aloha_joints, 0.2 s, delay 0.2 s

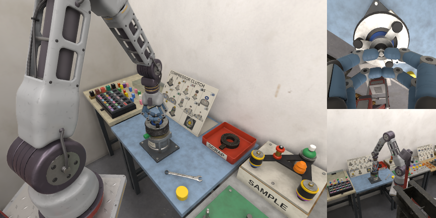R joints 27 24 125 0 31 72, 637 -200 206, 0 0 -100, -15 -99 0, 7, tips 18 -11 130, 18 12 131, -18 6 129, -18 -6 129. Torso joints 479. Base. Camera -16 -313 709, 82 9 -56, 7 -100 -6
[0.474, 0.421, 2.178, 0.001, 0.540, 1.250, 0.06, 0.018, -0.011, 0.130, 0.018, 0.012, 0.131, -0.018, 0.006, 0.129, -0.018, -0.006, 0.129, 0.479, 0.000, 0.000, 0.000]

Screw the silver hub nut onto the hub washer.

[0.440, 0.429, 2.168, 0.007, 0.542, 2.243, 0.00, 0.018, -0.003, 0.125, 0.018, -0.003, 0.122, -0.018, -0.006, 0.122, -0.018, 0.006, 0.122, 0.478, 0.000, 0.000, 0.000]
